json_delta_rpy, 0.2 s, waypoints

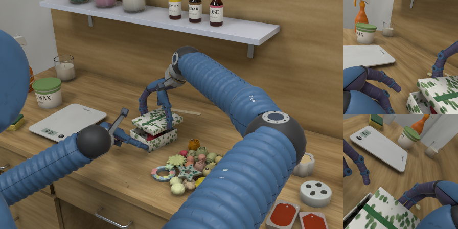R 855 259 73, -10 3 -99, 23 97 1, 100, tips 15 -15 142, 24 100 142, 7 101 142, -9 35 60. L 760 286 43, 78 -22 -58, -27 -96 0, 77, tips 15 22 140, 15 -106 142, 6 -34 80, -8 -31 70. Camera -115 -473 743, 72 50 -47, 56 -83 -3

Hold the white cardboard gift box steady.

{"right": {"position": {"x": 4.3, "y": -1.2, "z": -0.5}, "rotation": {"roll": 0.4, "pitch": 0.1, "yaw": -2.1}, "grip": 0.73, "thumb": {"thumb_x": 0.2, "thumb_y": 6.0, "thumb_z": 1.6}, "index": {"index_x": -0.2, "index_y": -2.8, "index_z": 0.2}, "middle": {"middle_x": 0.0, "middle_y": -2.5, "middle_z": 0.1}, "ring": {"ring_x": 0.0, "ring_y": -0.7, "ring_z": 0.3}}, "left": {"position": {"x": 1.2, "y": -0.7, "z": -1.0}, "rotation": {"roll": 0.0, "pitch": -0.5, "yaw": 0.1}, "grip": 0.67, "thumb": {"thumb_x": -0.3, "thumb_y": 0.6, "thumb_z": 0.5}, "index": {"index_x": -0.1, "index_y": -0.2, "index_z": 0.2}, "middle": {"middle_x": 0.5, "middle_y": 0.0, "middle_z": 0.0}, "ring": {"ring_x": 0.0, "ring_y": -0.7, "ring_z": 0.4}}}
